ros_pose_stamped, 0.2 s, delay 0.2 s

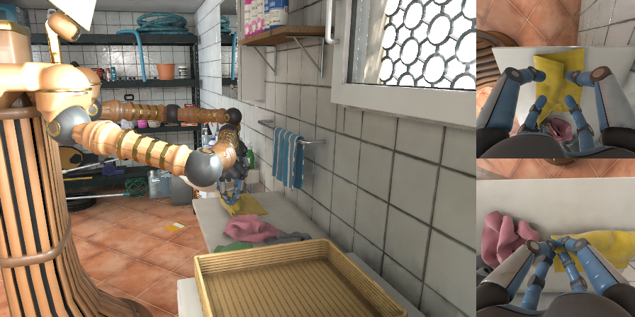R 638 -105 83, 0 1 -100, 76 65 0, 8, tips 0 -9 180, 14 1 180, 0 19 180, -10 1 181. L 713 90 124, 0 0 -100, 76 66 0, 63, tips 0 41 179, 40 0 179, 0 -41 179, -41 0 179. Base. Camera 264 -1393 611, 29 92 -25, 95 -31 -1
right_pose: {position: {x: 0.6377, y: -0.1047, z: 0.0830}, orientation: {x: -0.418, y: -0.909, z: -0.003, w: 0.000}}
right_gripper: {position: 0.0085}
right_thumb: {thumb_x: 0.0000, thumb_y: -0.0090, thumb_z: 0.1796}
right_index: {index_x: 0.0136, index_y: 0.0007, index_z: 0.1804}
right_middle: {middle_x: -0.0002, middle_y: 0.0190, middle_z: 0.1802}
right_ring: {ring_x: -0.0098, ring_y: 0.0011, ring_z: 0.1807}
left_pose: {position: {x: 0.7135, y: 0.0898, z: 0.1238}, orientation: {x: -0.415, y: -0.910, z: -0.001, w: 0.001}}
left_gripper: {position: 0.0626}
left_thumb: {thumb_x: 0.0000, thumb_y: 0.0410, thumb_z: 0.1788}
left_index: {index_x: 0.0402, index_y: 0.0003, index_z: 0.1788}
left_middle: {middle_x: 0.0004, middle_y: -0.0412, middle_z: 0.1789}
left_ring: {ring_x: -0.0405, ring_y: 0.0003, ring_z: 0.1791}
base: {forward: 0.0000, left: 0.0000, turn_left: 0.000}

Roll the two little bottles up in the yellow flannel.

right_pose: {position: {x: 0.6192, y: -0.1023, z: 0.0788}, orientation: {x: -0.418, y: -0.909, z: -0.002, w: 0.002}}
right_gripper: {position: 0.0000}
right_thumb: {thumb_x: 0.0000, thumb_y: 0.0061, thumb_z: 0.1710}
right_index: {index_x: -0.0078, index_y: 0.0002, index_z: 0.1669}
right_middle: {middle_x: -0.0001, middle_y: -0.0036, middle_z: 0.1676}
right_ring: {ring_x: 0.0123, ring_y: -0.0001, ring_z: 0.1667}
left_pose: {position: {x: 0.7135, y: 0.0899, z: 0.1238}, orientation: {x: -0.415, y: -0.910, z: -0.001, w: 0.001}}
left_thumb: {thumb_x: 0.0000, thumb_y: 0.0411, thumb_z: 0.1787}
left_index: {index_x: 0.0405, index_y: 0.0005, index_z: 0.1787}
left_ring: {ring_x: -0.0405, ring_y: 0.0003, ring_z: 0.1786}
